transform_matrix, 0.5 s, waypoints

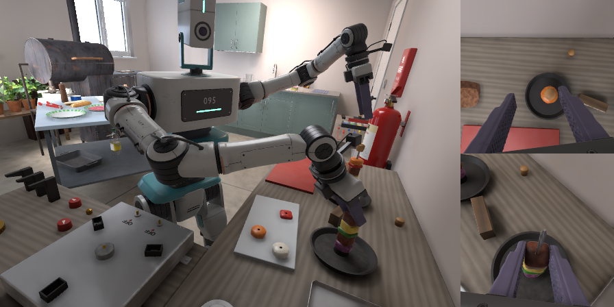R 614 121 133, 26 56 -79, 91 -42 0, 34. L 472 437 334, 32 20 -93, 54 -84 0, 65. Base. Camera 762 -461 490, -68 63 -39, 66 75 6
right matrix: 0.334 0.906 0.262 0.614 0.711 -0.424 0.561 0.121 0.619 -0.001 -0.786 0.133; gripper: 0.034
left matrix: 0.777 0.543 0.319 0.472 0.503 -0.840 0.205 0.437 0.379 0.001 -0.925 0.334; gripper: 0.065
base: 0.000 0.000 0.000

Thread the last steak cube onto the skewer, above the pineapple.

right matrix: 0.334 0.906 0.262 0.614 0.711 -0.424 0.560 0.121 0.618 -0.001 -0.786 0.133; gripper: 0.047
left matrix: 0.777 0.543 0.319 0.472 0.502 -0.840 0.205 0.438 0.379 0.001 -0.925 0.334
